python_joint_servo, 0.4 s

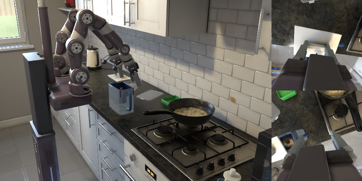R joints 10 -5 17 127 -1 21 2, 390 -253 272, 33 -7 -94, -20 -98 0, 94. L joints -35 14 8 113 -15 33 47, 396 -12 258, 24 0 -97, 0 -100 0, 59. Torso joints 844. Base. Camera -401 -1625 803, 47 81 -35, 87 -50 0
right.servo_j([0.181, -0.079, 0.290, 2.211, -0.025, 0.371, 0.039])
right.gripper.move(0.094)
left.servo_j([-0.616, 0.244, 0.148, 1.981, -0.254, 0.580, 0.815])
left.gripper.move(0.059)
torso.move(0.844)
base.move(0.000, 0.000, 0.000)

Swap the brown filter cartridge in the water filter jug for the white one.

right.servo_j([0.142, -0.103, 0.299, 2.238, -0.037, 0.339, 0.054])
right.gripper.move(0.054)
left.servo_j([-0.327, 0.109, 0.176, 2.145, -0.164, 0.484, 0.453])
left.gripper.move(0.049)
